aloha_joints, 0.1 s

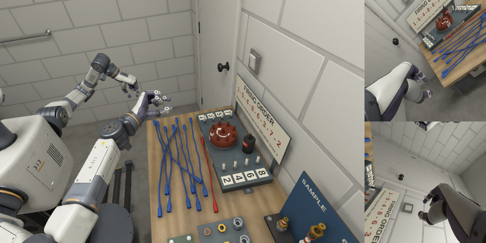R joints 111 30 -95 110 16 -30 19, 598 80 1173, 96 23 -14, -19 96 22, 13, tips 15 27 125, 15 67 126, 6 43 74, -10 40 66, -22 39 60. L joints -3 74 42 127 81 -98 26, 396 420 1015, 0 0 -100, -100 0 0, 13, tips 15 -27 125, 15 -67 126, 6 -44 75, -10 -40 66, -21 -39 60. Torso joints 581. Base. Camera 630 -478 1580, 1 74 -67, 99 -10 -10
[-0.045, 1.294, 0.727, 2.214, 1.411, -1.710, 0.451, 0.14, 0.015, -0.027, 0.125, 0.015, -0.067, 0.126, 0.006, -0.044, 0.075, -0.010, -0.040, 0.066, -0.021, -0.039, 0.060, 1.940, 0.524, -1.653, 1.921, 0.276, -0.523, 0.325, 0.14, 0.015, 0.027, 0.125, 0.015, 0.067, 0.126, 0.006, 0.043, 0.074, -0.010, 0.040, 0.066, -0.022, 0.039, 0.060, 0.581, 0.000, 0.000, 0.000]

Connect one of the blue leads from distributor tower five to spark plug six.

[-0.046, 1.293, 0.726, 2.216, 1.409, -1.710, 0.452, 0.14, 0.015, -0.027, 0.125, 0.015, -0.066, 0.126, 0.006, -0.043, 0.075, -0.010, -0.040, 0.066, -0.021, -0.039, 0.060, 1.926, 0.571, -1.662, 1.980, 0.497, -0.786, 0.585, 0.14, 0.015, 0.027, 0.125, 0.015, 0.067, 0.126, 0.006, 0.043, 0.074, -0.010, 0.040, 0.066, -0.021, 0.039, 0.060, 0.581, 0.000, 0.000, 0.000]
